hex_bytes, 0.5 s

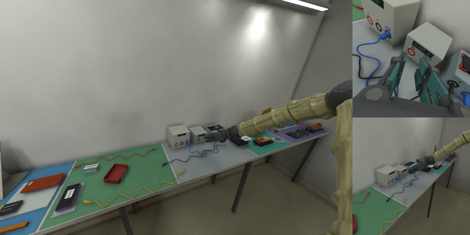R 257 531 793, -57 59 58, 69 -4 72, 28. Camera 638, 0 40 92, 100 0 0

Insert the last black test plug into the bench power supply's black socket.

956194A50D3A7C2489B83
